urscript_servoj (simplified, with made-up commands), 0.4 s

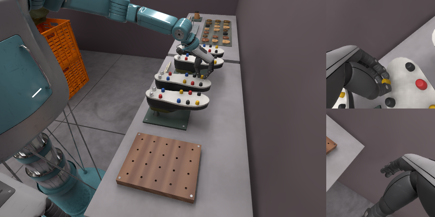R joints 29 34 -29 137 24 -107 46, 407 -197 240, 0 0 -100, 100 0 0, 96, tips 15 -12 123, 21 106 124, 4 106 125. L joints 44 61 -49 69 59 -43 19, 543 519 121, 0 0 -100, -98 -20 0, 8, tips 15 -34 124, 24 -57 126, 7 -57 126. Torso joints 400. Base. Camera 627 -218 586, -26 68 -68, 94 34 -1
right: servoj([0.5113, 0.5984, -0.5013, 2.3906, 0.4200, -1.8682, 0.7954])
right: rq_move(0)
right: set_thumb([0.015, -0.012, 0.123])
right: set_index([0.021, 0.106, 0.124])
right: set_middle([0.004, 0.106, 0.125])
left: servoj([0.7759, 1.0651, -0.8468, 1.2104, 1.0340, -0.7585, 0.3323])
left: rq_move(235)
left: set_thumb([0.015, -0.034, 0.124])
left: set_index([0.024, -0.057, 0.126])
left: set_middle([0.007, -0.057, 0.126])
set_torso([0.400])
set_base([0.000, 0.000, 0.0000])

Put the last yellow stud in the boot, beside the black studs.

left: servoj([0.7772, 1.0623, -0.8474, 1.2046, 1.0353, -0.7574, 0.3281])
left: rq_move(242)
left: set_thumb([0.015, -0.035, 0.124])
left: set_index([0.024, -0.057, 0.127])
left: set_middle([0.007, -0.056, 0.127])
set_base([0.000, 0.000, -0.0001])
